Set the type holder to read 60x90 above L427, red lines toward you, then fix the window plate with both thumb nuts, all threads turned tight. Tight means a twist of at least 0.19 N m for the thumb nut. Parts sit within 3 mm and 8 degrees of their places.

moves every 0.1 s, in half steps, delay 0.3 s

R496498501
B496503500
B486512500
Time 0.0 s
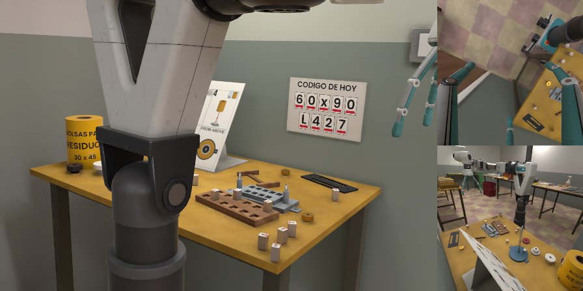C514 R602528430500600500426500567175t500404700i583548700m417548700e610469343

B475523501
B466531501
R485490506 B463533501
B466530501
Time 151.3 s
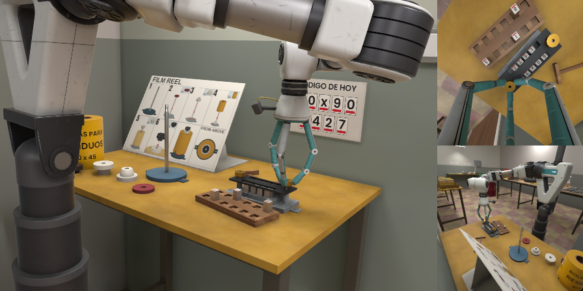C514 R544571481499600501544500590021t500484698i514508698m484509699e556492393

R496498501500532500500
R496498501500568500500
R496498501500604500500
R499498502500628500500e499502494
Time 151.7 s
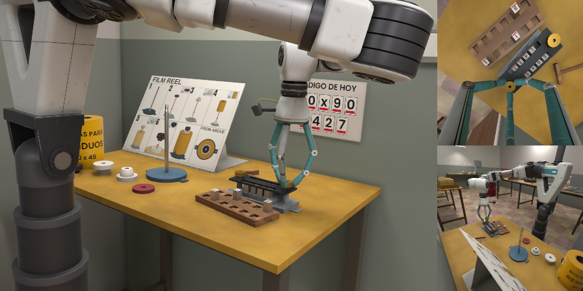C514 R544571481499600501544500590021t500484699i514509698m484509699e556492393

R499498502500642500500
R499498502500648500500
R499498502500650500500
R499498502500652500500
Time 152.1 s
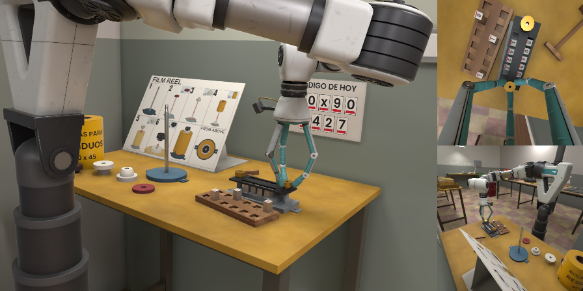C514 R544571482499600501586500551021t500484699i514508698m484509699e556493393

R499498502500652500500
R500498500500652500500
R500498500500652498500
R500498500500652498500
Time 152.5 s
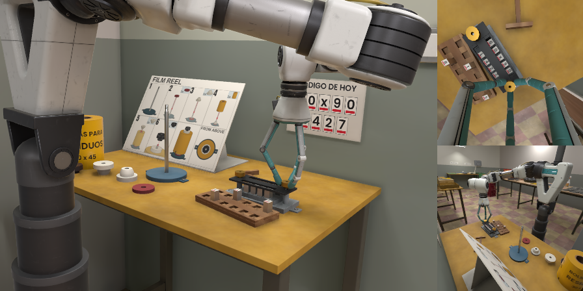C514 R544571482500600501595500470021t500484699i514508698m484509699e556494393

R500498500500652498500
R500498500500652500500e497508497
R500498498500652500500
R498498499500652498500
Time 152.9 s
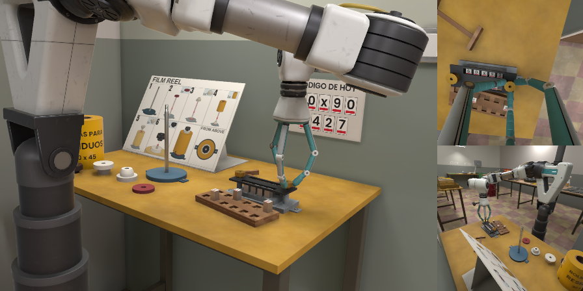C514 R545571482501600500540500408021t500484699i514508698m484510699e555496394

R498498499500652498500
R498498499500652498500
R498498499500652500500
R498498499500650500500t500507498i486495496
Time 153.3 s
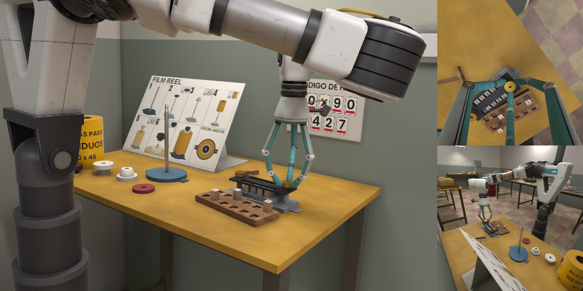C514 R545572481501600499457499410021t500484699i514509698m485510699e555498394

R498498499500650500500
R496498499500652498500
R496498499500652498500e497510495
R496498499500652500500
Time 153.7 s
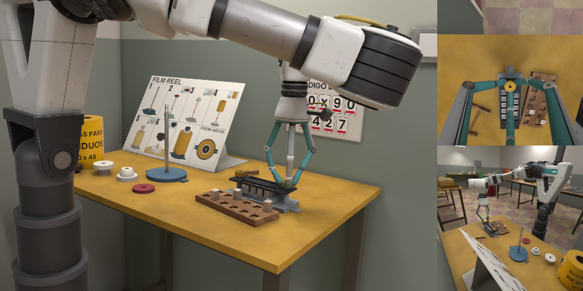C514 R545572481500600499404499472021t500484698i514509699m485510699e554501394

R496498499500652500500
R496498499500650500500
R496498501500636500500
R496498501500616500500
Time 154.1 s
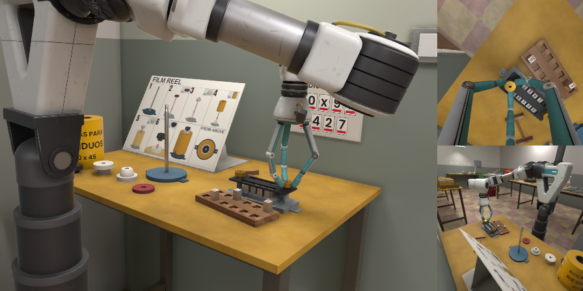C514 R544572481499600499416500554021t500484699i514509699m485510699e553503393

R496498501500578500500
hold
hold
hold
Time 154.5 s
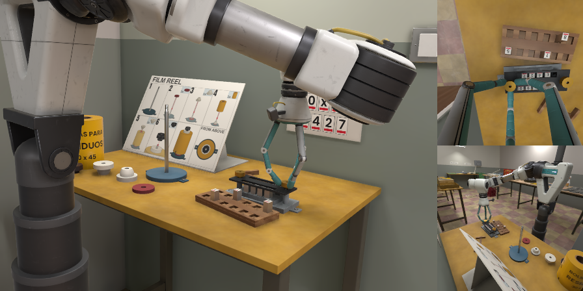C514 R544572481499600500474500597021t500484699i514509699m485510699e552506393

R498498500500502500500
Ri486493495m513491495
hold
R498498499500482500500t500504499i493497498m506496498
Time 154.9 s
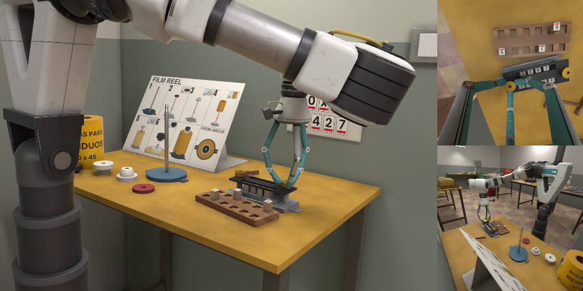C514 R544572481499600500486500599021t500484699i514509699m485510699e552506393

R498498499500450500500t500501500i500501500m500501500
R498498499500412500500t500499500i501501500m499501500
R498498500502380500500t500498500m499501500
R496498501502360500500t500498500i502501500m499501500
R496498501502350500500t500498500i503501500m499502500
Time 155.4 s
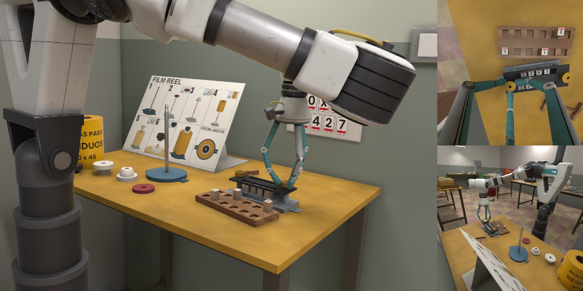C514 R544572481499600500471500596023t500483699i515510699m483510699e552506393

R496498501502346500500
R498498500502344500500t500498500i502501500m499500500
R498498500502344500500e507478494
R498496500502344500500t500499500
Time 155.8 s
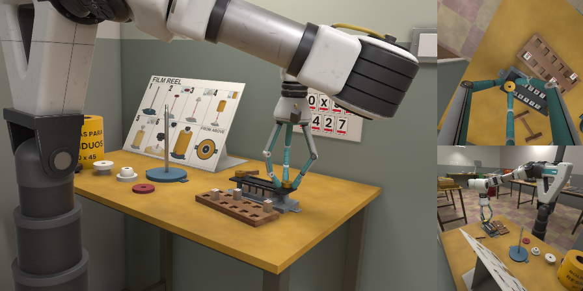C514 R544572481499600500413499549028t500480699i517511699m482512699e553504393

R498498500502344500500t500499500i501500500
R498498500502344500500t500499500m499500500
R498498499502344500500
R496496501502344500500t500499500
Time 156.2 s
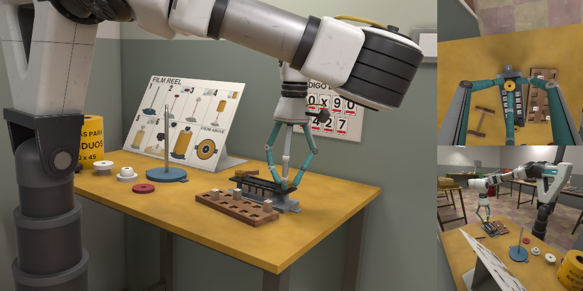C514 R544572481499600500407499464031t500479699i519512699m481511699e554501393

R496496499502344500500
R496498501502344500500
R498498500502344500500
R498498500502344500500
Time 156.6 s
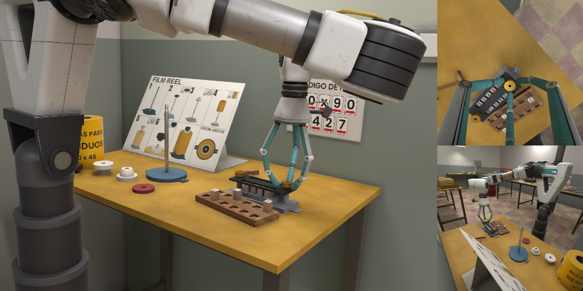C514 R544572481499600500468500405033t500477699i519512699m480511699e554499393

R498498500502344500500
R498496500502344500500
R498498499500344500500e504482499
R498498499500344500500
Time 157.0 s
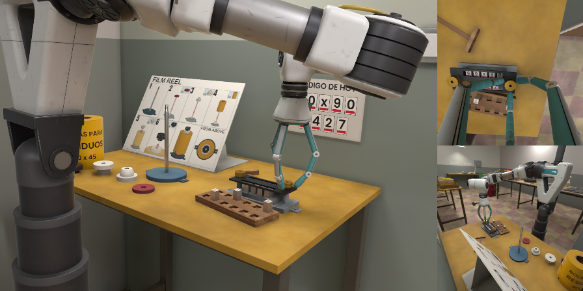C514 R544572481499600500553501415033t500477699i519512699m480511699e555497393

R496498501500344500500
R496496501502344500500
R496498501502344500500
R498496500502342500500
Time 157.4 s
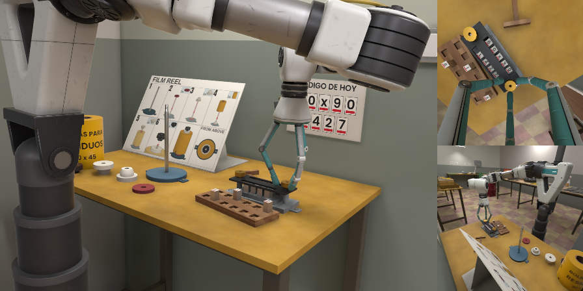C514 R544572481499600500599501486033t500477699i519512699m480511699e556495393

R498498499500352498500
R498498500500366498500
R498498500500398498500
R498496500500438500500
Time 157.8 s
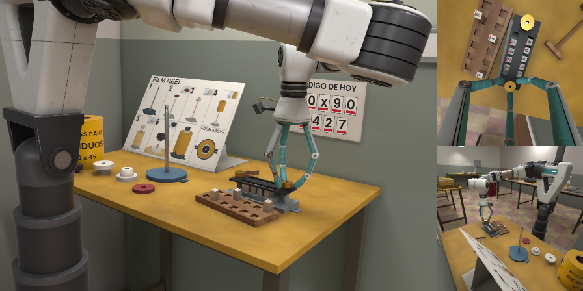C514 R544572481499600500574500567033t500477699i519512699m480511699e556493394

hold
hold
hold
hold
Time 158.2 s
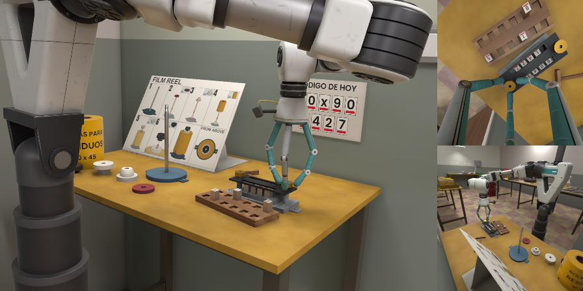C514 R544572481500600500529500596033t500477699i519512699m480511699e556492394

Rt500502500i499499500m502499500
R496498501500502500500t500504500i497498500m504498500
R496498501500508500500
R496498501500516500500t500504500i497498500m504498500
R498498500500538498500t500504500i497498500m504498500
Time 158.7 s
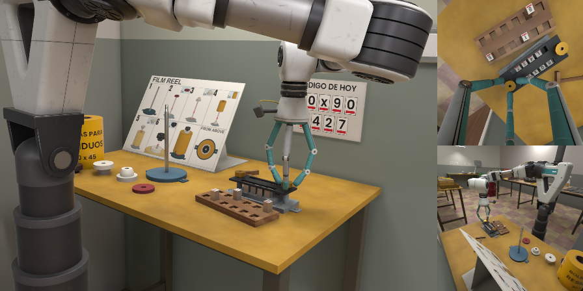C514 R544572481500600500527500596031t500478699i519511699m481511699e556492394

R498498499500562498500t500499500i497498500m499500500
R496498501500596500500t500502499m502498499
R498498500500624500500t500506498i493497498m508495497e499504494
R498498499500644500500
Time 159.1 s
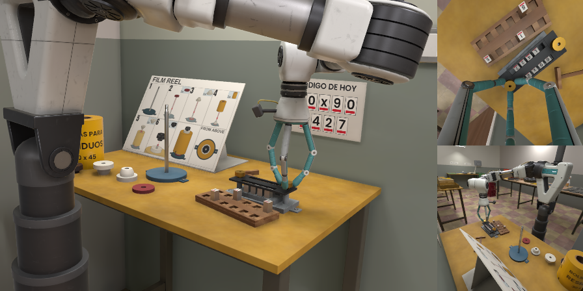C514 R544572481500600500539500592024t500481700i516509699m485509700e556492394

R498498499500652500500t500506498i491496497m508493497
R496498499500656500500t500507498i490496496
R496498499500656500500m508492497
R496498499500656500500
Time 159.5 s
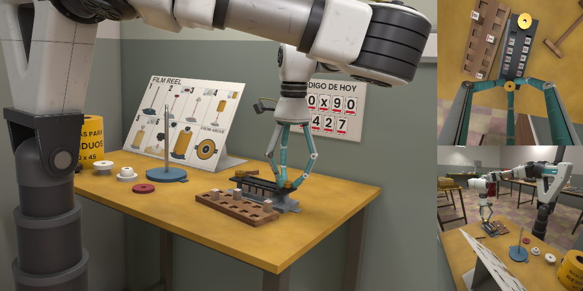C514 R544572481500600500588500547022t500483699i516507699m486510699e556493394

R496498499500656500500t500508498i489494496m510491496
R496498499500656500500t500509497i487493495m511490495
R496498499500656500500i486493495m511489495e497508497
R496498501500656500500
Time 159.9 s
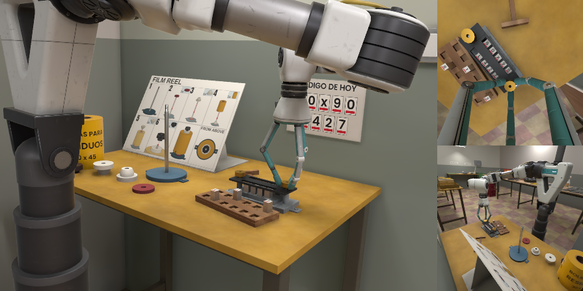C514 R544572481500600500593500462021t500483699i515508699m486510699e555495393

R496498501500656500500
R496498501500656500500
R496498501500656500500
R496498501500656500500
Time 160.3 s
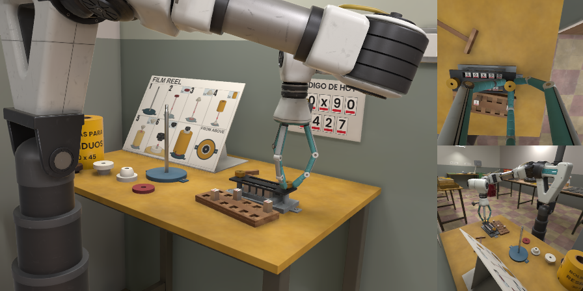C514 R544572481499600500530500405021t500483698i515507699m487510699e555497393

R496498501500658500500
R496498501500658500500
R496498501500656500500
R496498501498656500500e496510499
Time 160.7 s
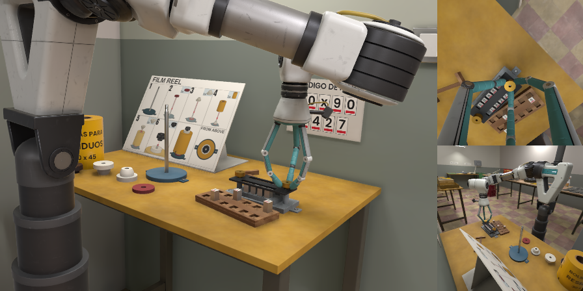C514 R544572481500600501446500416021t500483698i515507699m487510699e554499393

R498498500498656500500m510488496
R498498500498656500500
R498498500500656500500
R498498500500656498500
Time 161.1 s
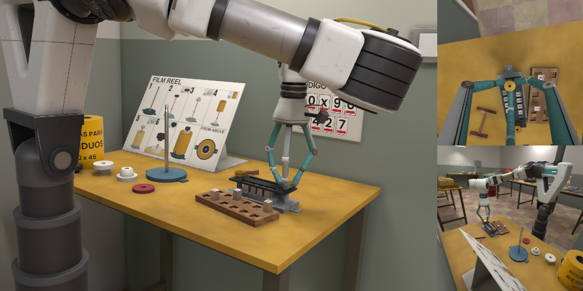C514 R544572481500600501401500488021t500483698i515507699m487509699e553502393

R498498500500654498500
R498498500500642500500
R498498500500622500500
R498498500500582500500
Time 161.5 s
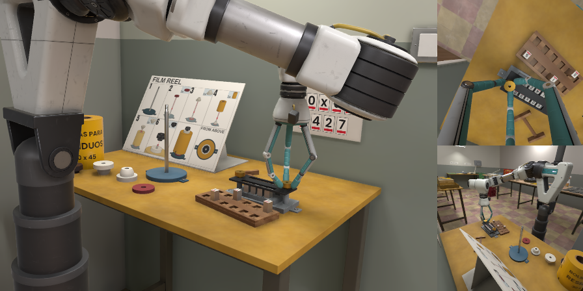C514 R544572481500600500427500569021t500483698i515507699m486509699e552504393

hold
Rt500510497i488493496m511489495
R498498499
R498498499500502500500
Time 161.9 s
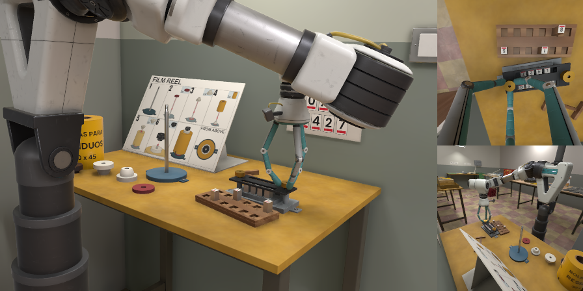C514 R544572481500600500482500598021t500483698i515507699m486509699e551507393

hold
hold
hold
R498498499500466500500t500505499i494497498m506494498
R498498499500430500500t500499500i499500500m500500501
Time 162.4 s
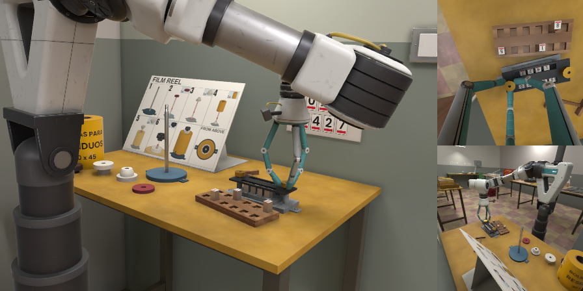C514 R544572481500600500486500599021t500483698i515507699m486509699e551507393

R498498499500392500500i501500500m499501500
R498498500500368500500t500498500i502500500
R498498500500354500500t500498500i502500500m499501499e509476496
R498496500500348500500t500498500i502501500m499501500
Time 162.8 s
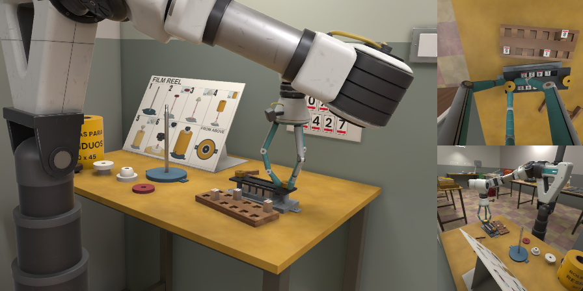C514 R544572481500600500464500593023t500482699i515509699m484509700e551507393

R498496500500344500500t500499500m499501500
R498496500500344500500t500501500
R498498500502344500500t500499500i502502500m498501500
R496498499502344500500m498501500
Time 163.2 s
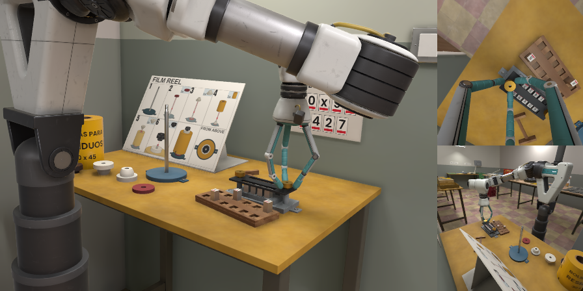C514 R544572481500600500408500539028t500479699i518509699m483510699e553504393

R496498499502344500500t500498501
R496496501500344500500
R498498500500344500500i500501500
R498498500500344500500
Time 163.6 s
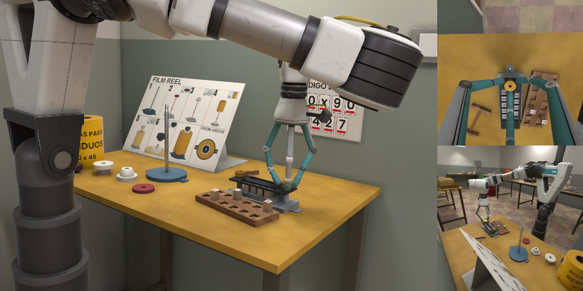C514 R544572481500600500411500454032t500478699i520511699m481511699e554501393

R498498500500344500500
R496498499500344500500
R496496501502344500500e505480497
R498496500502344500500
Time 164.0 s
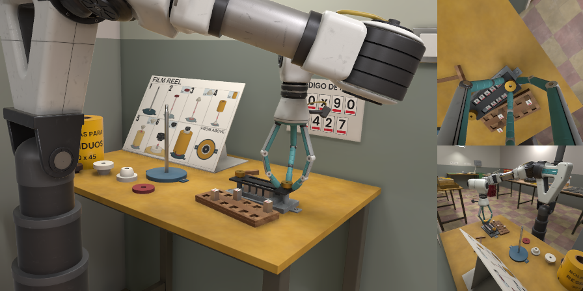C514 R544572481499600500479500402033t500477700i520511699m481512699e554499393

R498496500502344500500
R498498499500342500500
R496498499500342500500
R498498500500344500500
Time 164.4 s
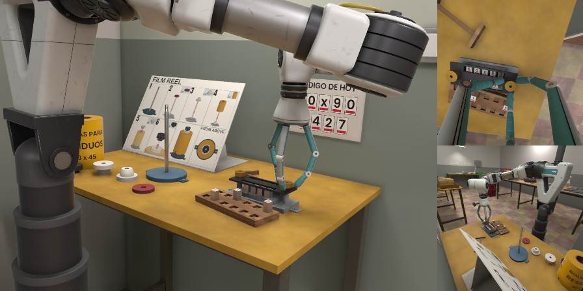C514 R544572481500600500562500421033t500477700i520511699m481512699e555496393

R498498500500344500500
R498498499500344500500
R498496500500344500500
R496496499500346500500
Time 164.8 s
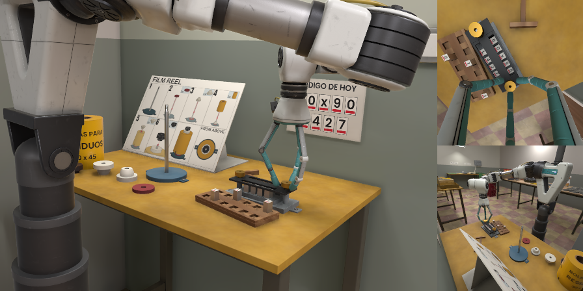C514 R544572481500600500600500498033t500477700i520511699m481512699e556494394

R496498499500360500500
R498498499500380500500
R498498500500420500500
R498498500500456500500
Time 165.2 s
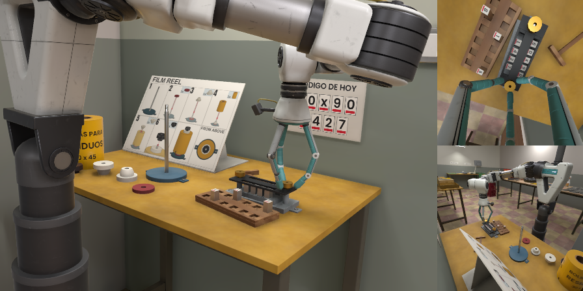C514 R544572481500600500566500575033t500477700i520511699m481512699e556493394

hold
hold
hold
hold
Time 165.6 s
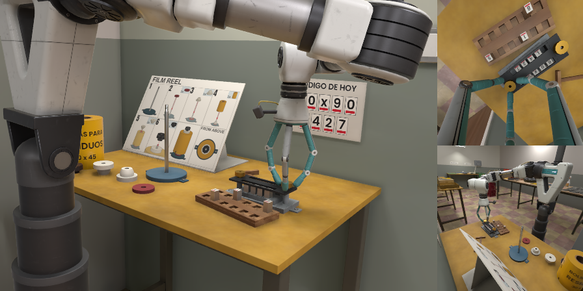C514 R544572481500600500528500596033t500477700i520511699m481512699e556492394

Rt500505500i496498500m504497500
R498496500500502498500
R498496500501508498500t500505500i496498500m504497500
R498496500501516498500t500501500i496498500m504498500
R498496500500538500500t500502500i500499500m501500500e501494496
